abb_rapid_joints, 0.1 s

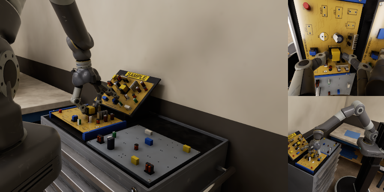R joints -22 40 -10 94 -11 46 31, 665 132 67, 13 -7 -99, 86 -48 15, 37, tips 0 -32 176, 30 127 155, 0 28 177, -30 127 155. Torso joints 899. Base. Camera -177 -329 378, 93 25 -26, 27 -96 5
MoveAbsJ [-22.5,40.2,-10.2,94.2,-11.1,46.3,31.4], vmax, fine, tool0;
g_MoveTo 37.0;
Set_thumb [0.0,-32.0,175.7];
Set_index [30.3,126.6,155.2];
Set_middle [0.0,28.2,177.5];
Set_ring [-30.3,126.6,155.2];
Set_torso [898.7];
Set_base [0.0,0.0,0.0];

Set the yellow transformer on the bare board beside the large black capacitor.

MoveAbsJ [-22.6,40.4,-10.2,94.2,-11.0,46.1,31.6], vmax, fine, tool0;
g_MoveTo 22.1;
Set_thumb [0.0,-20.0,171.9];
Set_index [30.3,126.0,155.8];
Set_middle [0.0,9.8,172.3];
Set_ring [-30.3,126.6,155.5];
Set_base [0.1,0.0,0.0];
